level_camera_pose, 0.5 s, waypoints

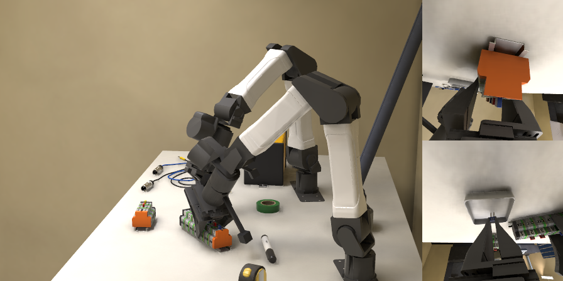R -9 596 1760, -37 90 -22, 48 -2 -88, 10. L -13 610 1582, -32 76 56, -88 -2 -48, 47. Camera 630, 0 24 97, 100 1 0
R498649690463590478548498412010 L497652646468576556412498452047

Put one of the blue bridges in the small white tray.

R497649690463590478548498412021 L497653645467576556412498452075
